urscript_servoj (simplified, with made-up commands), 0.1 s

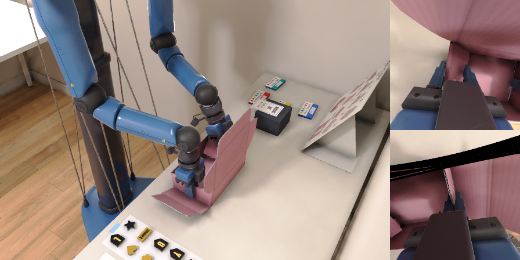R joints -14 2 83 -1 -81 15, 441 -126 24, 6 0 -100, 0 -100 0, 6. L joints -25 -7 94 -12 -62 29, 457 82 57, 46 -1 -89, 1 -100 2, 45. Torso joints 811. Base. Camera 893 -770 937, -43 64 -64, 83 56 0
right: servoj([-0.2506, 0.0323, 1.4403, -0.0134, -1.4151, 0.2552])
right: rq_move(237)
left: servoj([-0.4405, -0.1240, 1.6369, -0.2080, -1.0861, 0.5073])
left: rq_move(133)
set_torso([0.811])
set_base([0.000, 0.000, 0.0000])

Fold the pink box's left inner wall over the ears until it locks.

right: servoj([-0.2463, 0.0365, 1.4116, -0.0110, -1.3977, 0.2506])
right: rq_move(254)
left: servoj([-0.4903, -0.1524, 1.5597, -0.3603, -0.9040, 0.6534])
left: rq_move(140)
set_torso([0.810])
set_base([0.000, 0.000, -0.0001])
